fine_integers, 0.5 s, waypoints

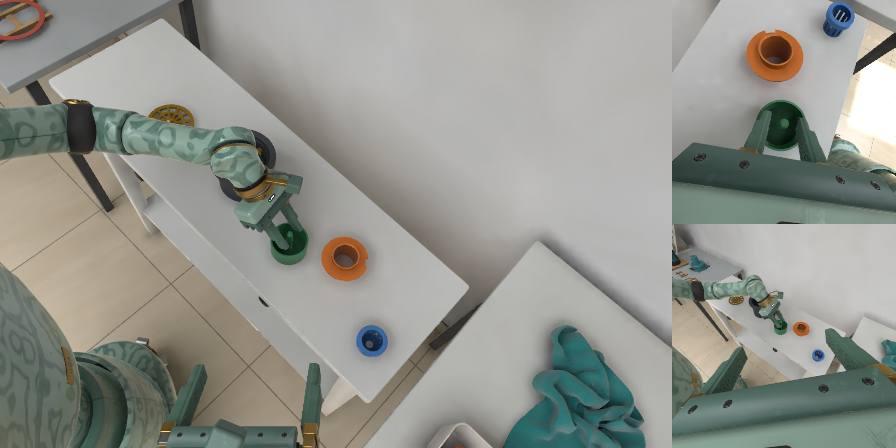R 407 -168 402, 43 73 -54, 90 -38 21, 110. L 557 118 67, 33 -46 -82, -82 -58 0, 36. Camera 396 -251 930, 26 37 -89, 92 -38 12
40673,-16792,40237,-19744,-14881,-12584,11000,55737,11818,6665,24566,-12717,7611,3596

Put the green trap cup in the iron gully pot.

40677,-16778,40230,-19743,-14883,-12587,11000,55742,11868,6731,24570,-12716,7610,0
